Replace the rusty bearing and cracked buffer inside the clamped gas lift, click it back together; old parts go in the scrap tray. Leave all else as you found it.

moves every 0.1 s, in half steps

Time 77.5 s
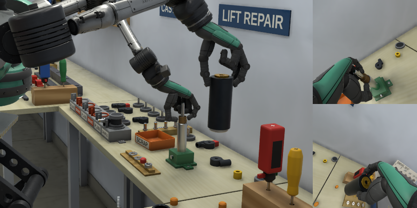C513 R538550529500600500599500517044t516517624i524576625m506577625r490543556l478541551e453521469 L521600616508599493410505457016t517475607i517432608m507456574r490460566l479461559e453509670

Li501505500
Li500505500
Li500505500
Lt500498500i500500499
Lt500500499i501503498
Lt501491496i502511495m500500498r500500498l500500499
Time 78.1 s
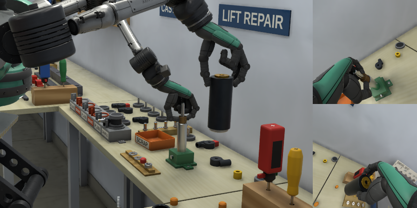C513 R538550529500600500599500517044t516517624i524576625m506577625r490543556l478541551e453521469 L521600616508599493410505457011t517472607i518436608m507456574r490460566l479461559e453509670

Lt502484491i504518490m500500497r500500497l500500497
Lt502480490i504521488m500500497
Lm500500497r500500497
Lt502479489i504521487m500500497r500500497l501499498
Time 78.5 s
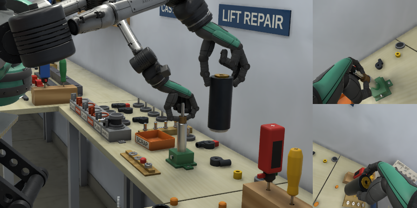C513 R538550529500600500599500517044t516517624i524576625m506577625r490543556l478541551e453521469 L521600616508599493410504457009t518471607i518437608m507456570r490460562l479460556e453509670

L497494500m500500497l501499498
L497482500i504522487m500500497r500500497l501499498
L497466500t503479488m500500497l500500498
L497450500m500500497r500499497l500500498
